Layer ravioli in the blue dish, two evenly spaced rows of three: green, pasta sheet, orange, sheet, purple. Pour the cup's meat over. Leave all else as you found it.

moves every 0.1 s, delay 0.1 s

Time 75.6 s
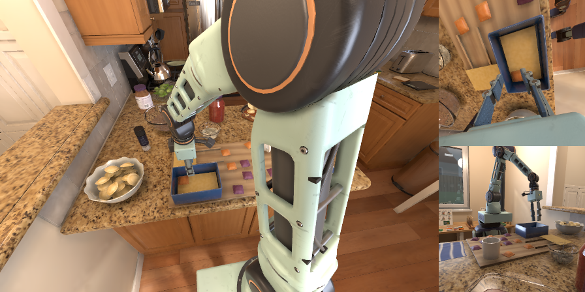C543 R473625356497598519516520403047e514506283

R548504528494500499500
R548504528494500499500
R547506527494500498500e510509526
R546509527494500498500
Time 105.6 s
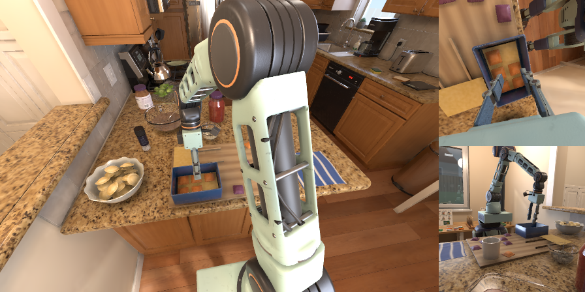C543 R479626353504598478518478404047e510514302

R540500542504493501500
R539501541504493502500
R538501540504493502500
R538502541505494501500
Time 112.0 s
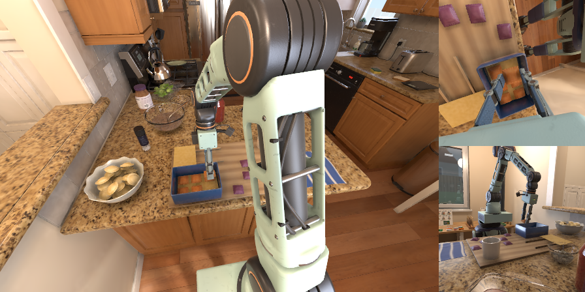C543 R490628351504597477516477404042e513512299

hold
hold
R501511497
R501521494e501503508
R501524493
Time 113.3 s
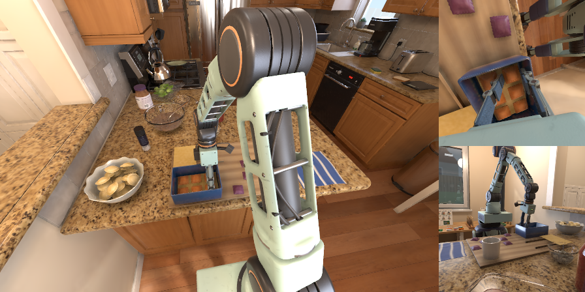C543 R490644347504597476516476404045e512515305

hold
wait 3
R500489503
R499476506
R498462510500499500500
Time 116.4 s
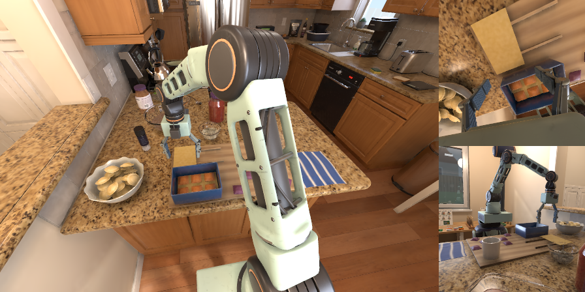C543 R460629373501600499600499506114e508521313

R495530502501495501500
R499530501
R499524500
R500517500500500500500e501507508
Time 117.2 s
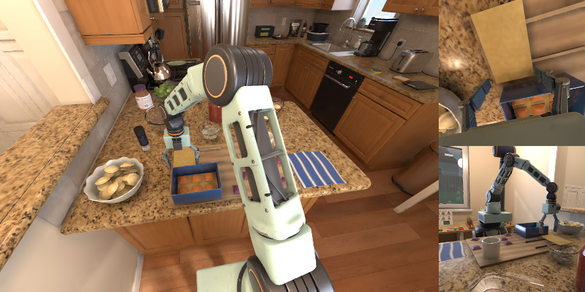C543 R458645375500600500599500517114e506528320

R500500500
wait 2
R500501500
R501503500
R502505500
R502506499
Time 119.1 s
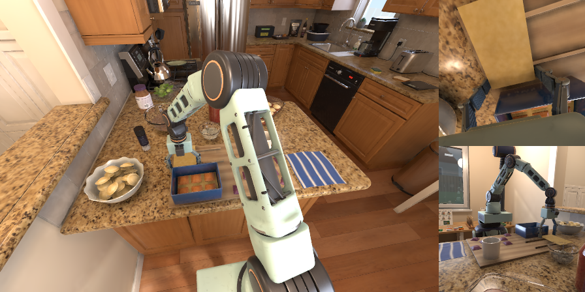C543 R459652375500600500599500516114e505530322

R500500500500500500493
hold
hold
hold
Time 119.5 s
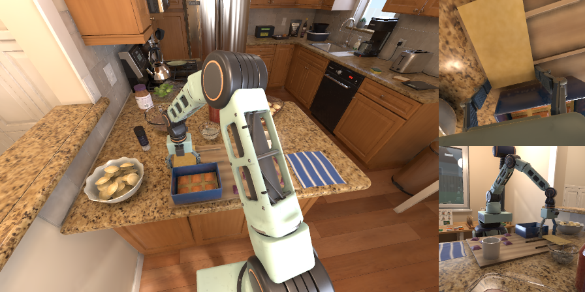C543 R459652375500600500599500516108e505530323

hold
hold
R500496500500500500497
R500490500500500500496
R500483500500500501509
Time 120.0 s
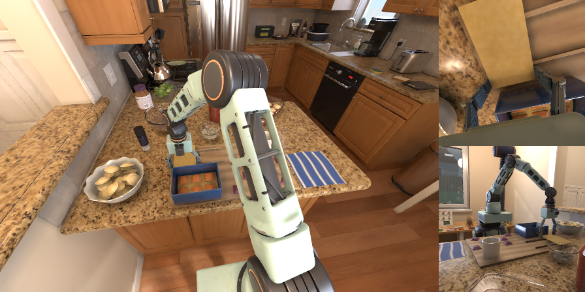C543 R459651375500600500599500516107e505530322

R500478500
R500473501
R500470500
R500470500
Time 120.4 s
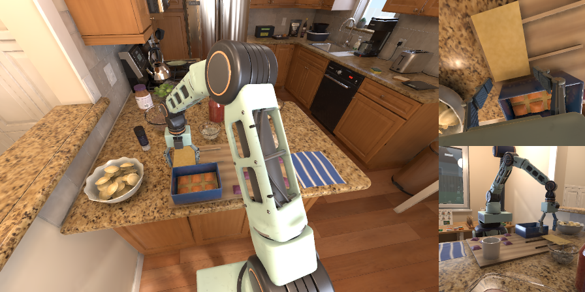C543 R459641375499600500599501516106e507526319

R500477500
hold
hold
R500511501
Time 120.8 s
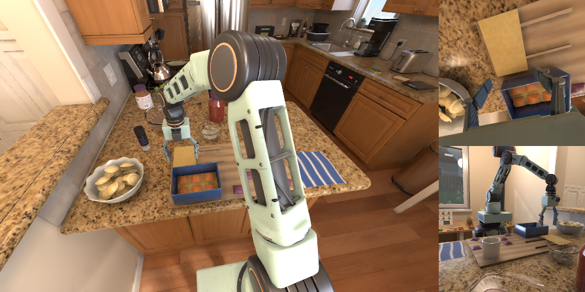C543 R459633375499600500599501516106e509523315

R500520502
R500524503
R500521503500501499508
R500516501
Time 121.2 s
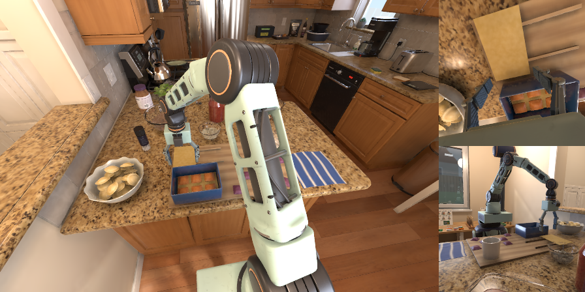C543 R459641376499600500599501516106e507525318

R500511501
hold
hold
hold
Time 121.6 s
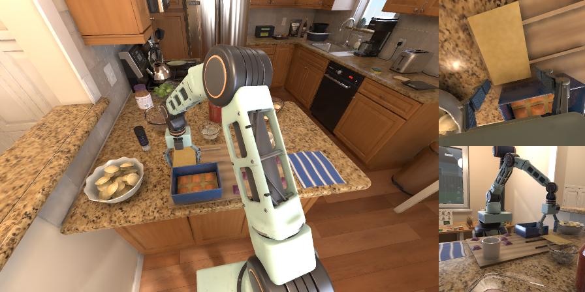C543 R459645376500600500599500515114e506528320

R499500500
hold
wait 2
R500501499
R500503498
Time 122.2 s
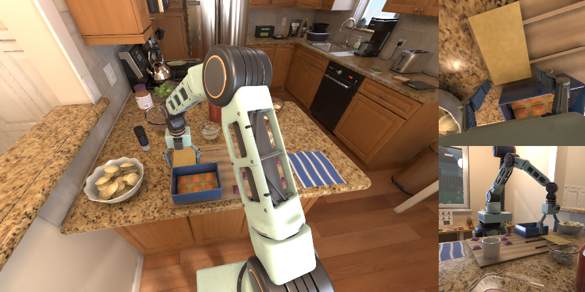C543 R459645376500600500599500515114e506528320

R500505498
R499506498
R499506498500501500500
R499505499
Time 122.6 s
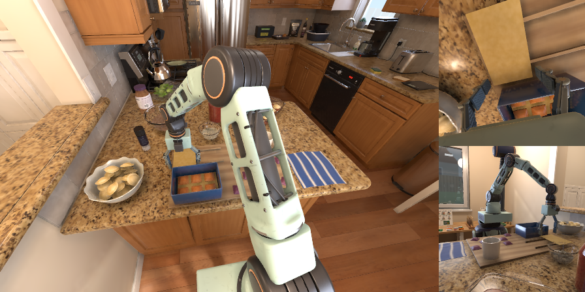C543 R459647375500600500599500515114e505528320

R499505499
R500505499
R500506499
R500506499
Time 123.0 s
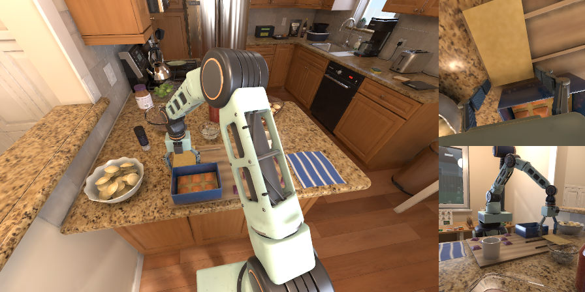C543 R458649375500600500599500514114e505529321

R500506500
R500505500
R500504500
R500503500
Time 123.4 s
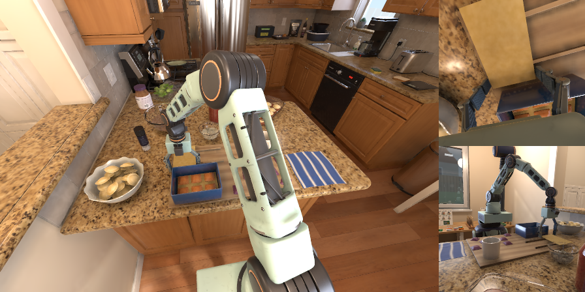C543 R458652374500600500599500514114e504530322

hold
hold
R500500500500500500492
hold
hold
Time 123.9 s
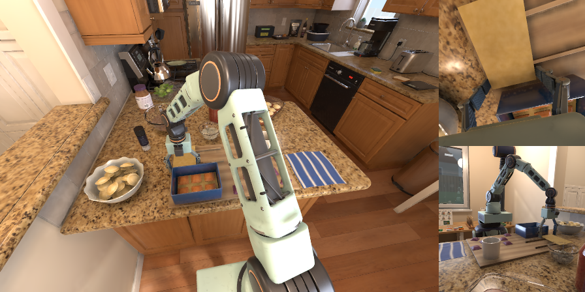C543 R458652375500600500599500514114e504530322

hold
hold
hold
R500496500
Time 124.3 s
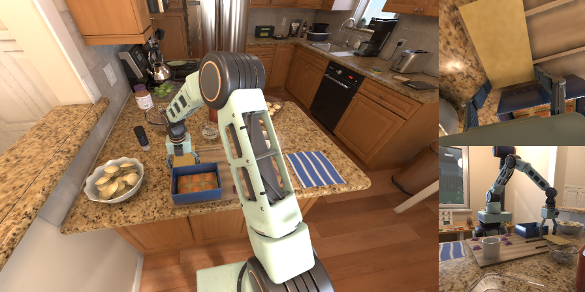C543 R458652375500600500599500514107e504530322

R500490500500500500497
R500483500500500500496
R500478500500500500509
R500473500
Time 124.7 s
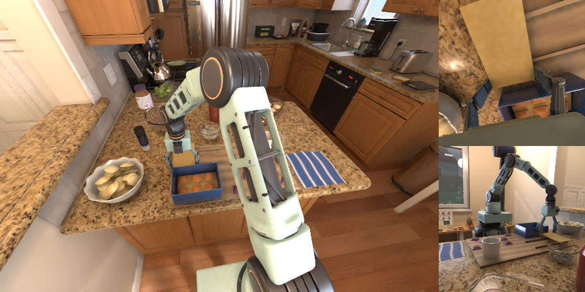C543 R458647374500600500599500514105e505529321

R500469501
R500470500
R499474499500500500500
R499485500
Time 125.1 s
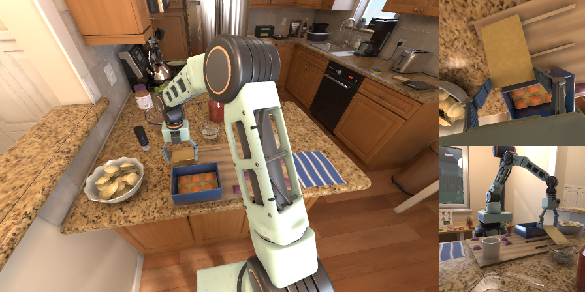C543 R458634374500600500599500514107e507524316

hold
hold
R500500500
hold
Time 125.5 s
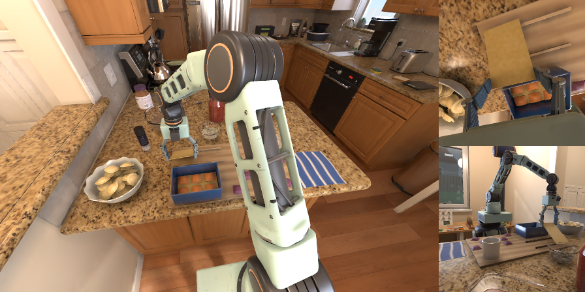C543 R458632374500600500599500514107e507523314

R500493500
R500483500
R500474500
R500471500
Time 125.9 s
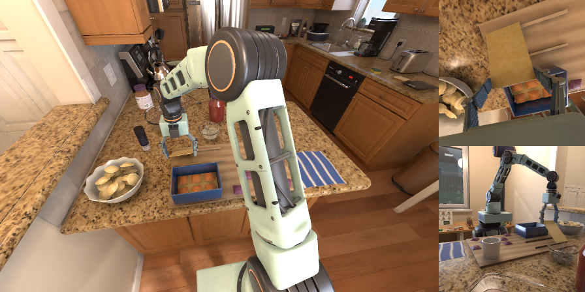C543 R458628374500600500599500514107e508522313

R500470501
R500470500
R500470500
R500470500
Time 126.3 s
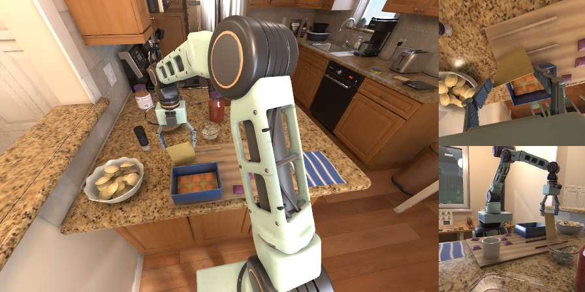C543 R458614374500600500599500514106e509518309

R499470501
R499470500
R500478500
R500491500
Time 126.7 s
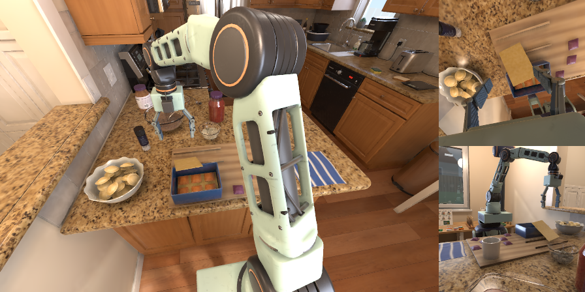C543 R458601374500600500599500514106e510516306

hold
hold
R500500500
hold
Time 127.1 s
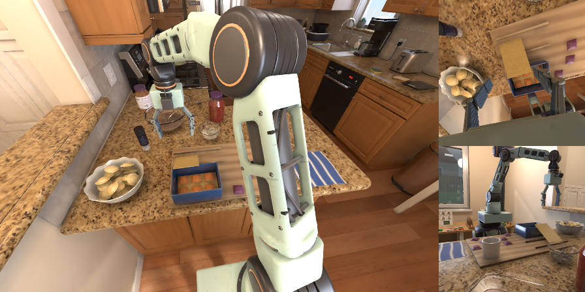C543 R458600375500600500599500514106e510516306

R501503501499500500500
R501509502495499499500
R502517503491499498508
R502526505487498498500
R503530506484498498500
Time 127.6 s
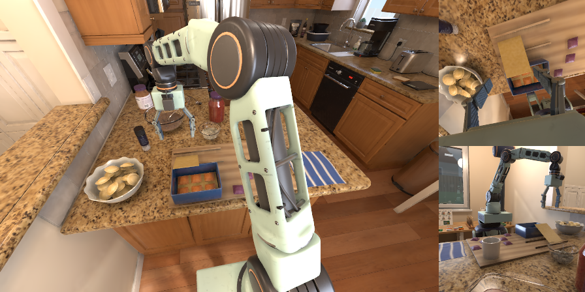C543 R459603375502600493599499515106e509520311

R504531506483498497500
R503531506484498497500
R503529505485498498500
R503528503486499498500
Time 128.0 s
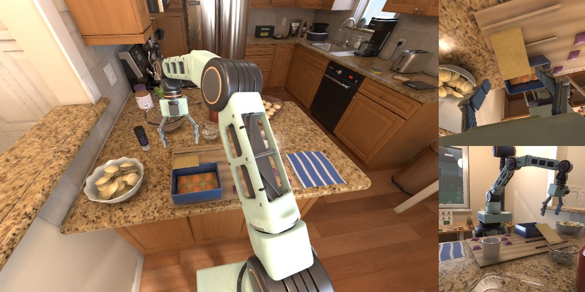C543 R460616378506595469598499518114e503537328

R504528500489499498500
R503527497492499498500
R502522494496499499500
R501517494498500500500
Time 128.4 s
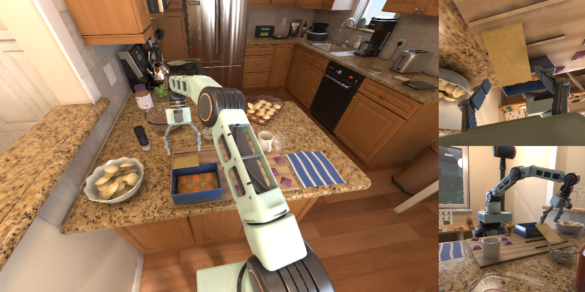C543 R461628378509588453598500519114e500553337

R501511495
R501507497
R500503499
hold
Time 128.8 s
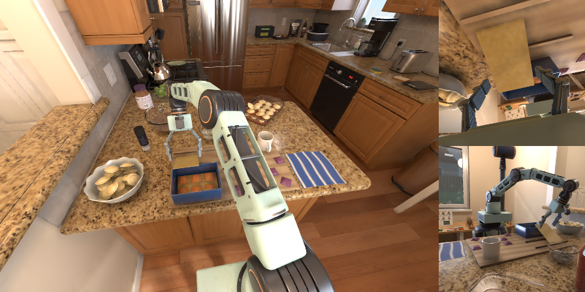C543 R462634376510587451598500519114e500554338

hold
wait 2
R500501500
R500503499
R501505499
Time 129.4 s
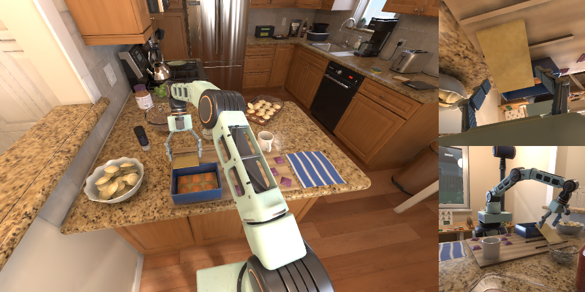C543 R462635376509587452598500519114e500554338

R501506500500501500500
R501506500
R500506499500501500500
R500505498
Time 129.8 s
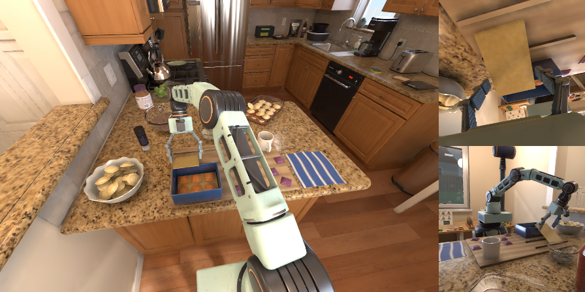C543 R462637376509587451598500519114e500554338

R501505498
R501505498
R500505498
R500505498
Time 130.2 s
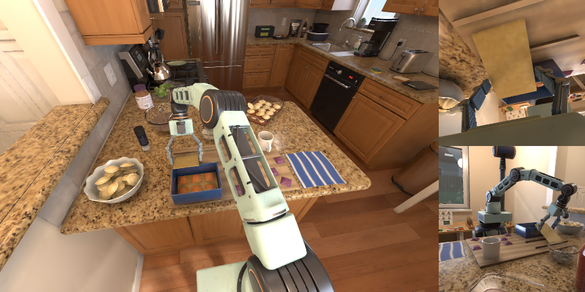C543 R462639375509587451598500518114e501554338

R501504497
R501503498
R500502499
R500502499
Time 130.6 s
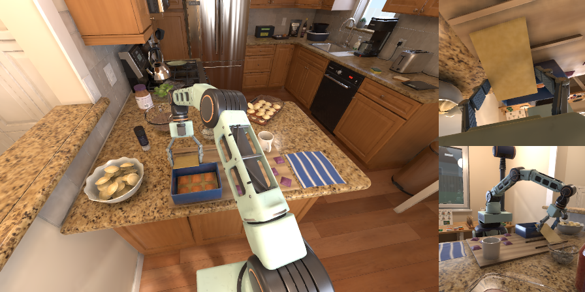C543 R463641374509587451598500518114e501553338

hold
R500500500
R500500500500501500492
R500500500
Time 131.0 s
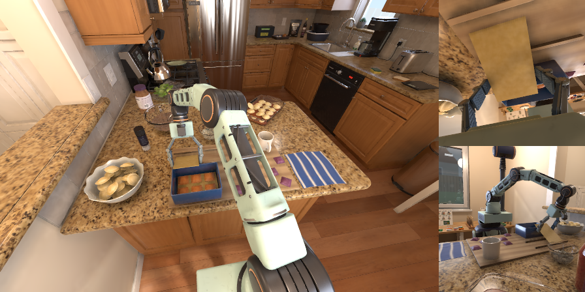C543 R462641374509587451598500518114e501553338

hold
hold
hold
hold
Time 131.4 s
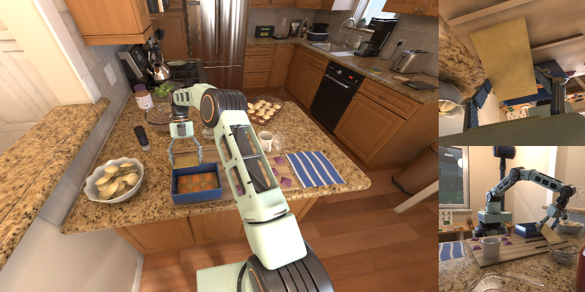C543 R463641374508587451599500517107e501553338

R500497500
R500493500
R500488500
R500485500
R500481500
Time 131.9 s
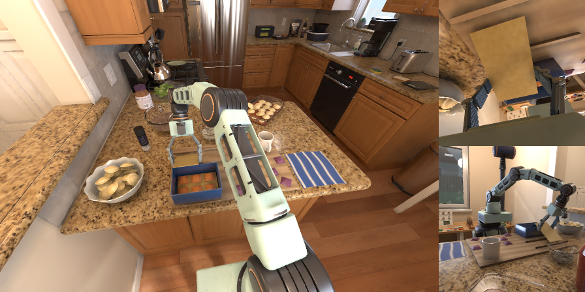C543 R463638374508587451598500517107e501552337

R500477500
R500474501
R500474500500499500500
R499476500
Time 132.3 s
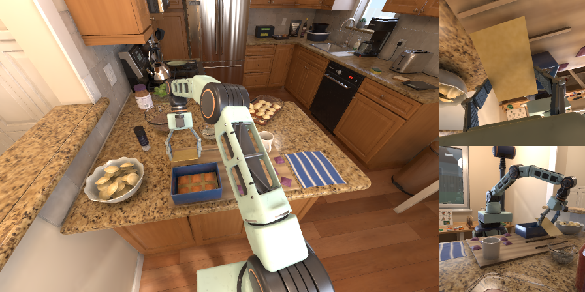C543 R463629374508587451599500517107e502549336

R499478500
R500483500
R500488500
hold
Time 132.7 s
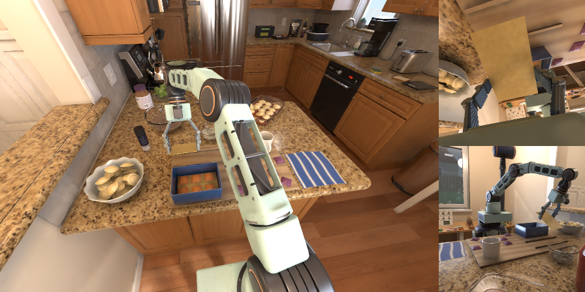C543 R463620374509587452598500518107e502546334

R500499500
R500500500
hold
R500500499500501500500
